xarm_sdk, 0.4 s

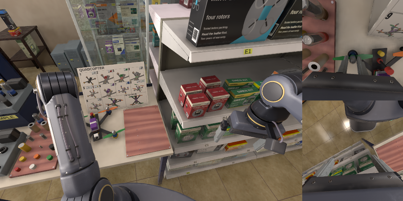R 307 -204 305, 0 0 -100, 0 100 0, 110. L 418 575 61, 0 0 -100, 44 -90 0, 25. Base. Camera 51 19 701, 68 16 -72, 23 -97 0
right.set_servo_cartesian([307.0, -204.2, 304.8, -179.9, -0.1, 180.0])
right.set_gripper_position(850)
left.set_servo_cartesian([418.4, 574.5, 61.2, 179.9, 0.0, 26.4])
left.set_gripper_position(190)
base.move(0.0, 0.0, 0.0)

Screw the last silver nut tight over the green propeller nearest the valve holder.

right.set_servo_cartesian([307.2, -204.0, 304.8, -180.0, -0.1, 180.0])
left.set_servo_cartesian([418.3, 574.6, 61.1, 179.9, 0.0, 26.3])
left.set_gripper_position(0)
